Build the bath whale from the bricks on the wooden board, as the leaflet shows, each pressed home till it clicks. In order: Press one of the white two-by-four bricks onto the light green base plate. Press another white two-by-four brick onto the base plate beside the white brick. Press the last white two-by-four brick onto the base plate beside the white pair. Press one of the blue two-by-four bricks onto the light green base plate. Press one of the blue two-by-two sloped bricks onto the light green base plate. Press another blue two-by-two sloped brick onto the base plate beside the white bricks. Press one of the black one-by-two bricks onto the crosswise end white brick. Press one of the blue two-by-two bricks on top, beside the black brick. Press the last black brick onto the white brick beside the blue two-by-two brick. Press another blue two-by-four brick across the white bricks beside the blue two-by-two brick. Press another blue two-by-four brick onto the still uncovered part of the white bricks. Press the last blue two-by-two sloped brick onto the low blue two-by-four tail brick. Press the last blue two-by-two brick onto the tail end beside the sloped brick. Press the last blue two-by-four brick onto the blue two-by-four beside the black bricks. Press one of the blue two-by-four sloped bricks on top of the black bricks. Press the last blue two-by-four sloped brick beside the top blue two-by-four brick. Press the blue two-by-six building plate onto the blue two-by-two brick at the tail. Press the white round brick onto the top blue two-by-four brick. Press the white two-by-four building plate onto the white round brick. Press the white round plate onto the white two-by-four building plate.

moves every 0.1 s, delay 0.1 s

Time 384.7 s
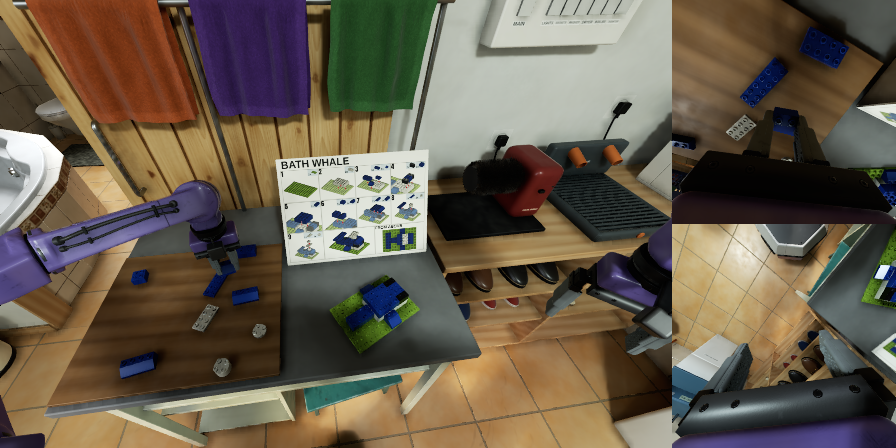C545 R596609293500600500418500557094e631585223 L434644347500600500596500530031e381574285

L555497485500525500500e521500521
L555497486500525500500
L555497486500525500500
L555497486500526499500
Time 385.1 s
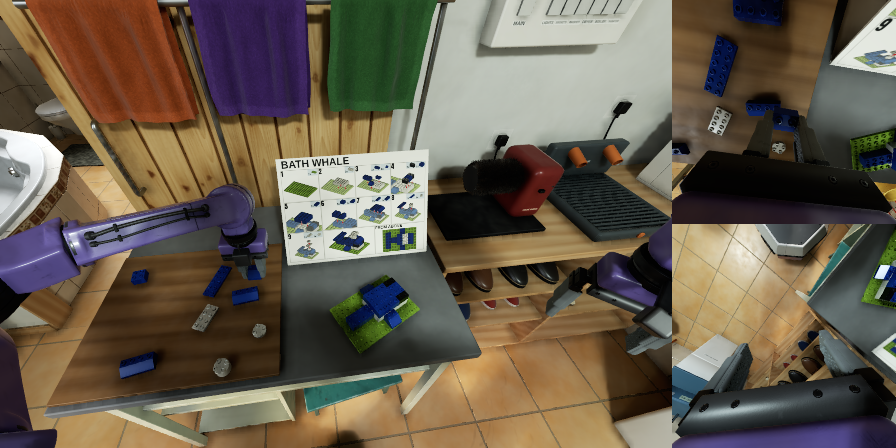C545 R596608293500600500418500557094e631584223 L450642343500600500600500505031e387574290

L555497486500525499500e529500522
L555497485499525499500e532500522
L555498485499525500500e533502521
L555497486500526500500e535503520
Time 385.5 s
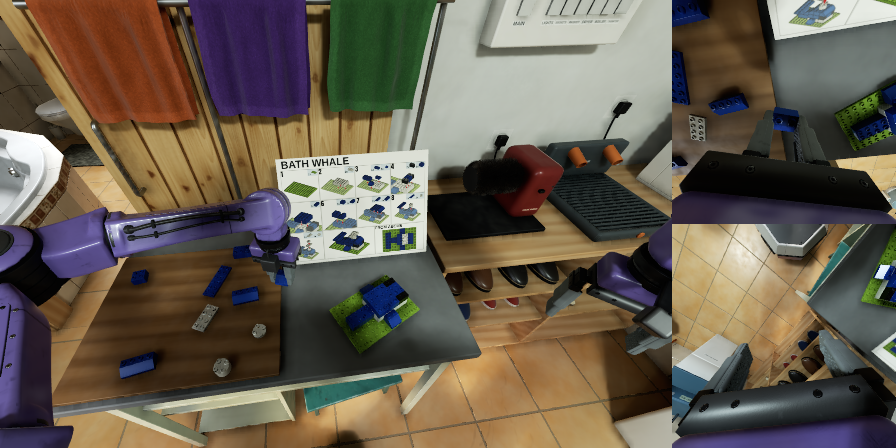C545 R596609293500600500418500557094e631585223 L468642338500600500597500476031e396573297

L555498486500526500500
L555497486500525499500
L555498485500525499500
L555498486500525499500
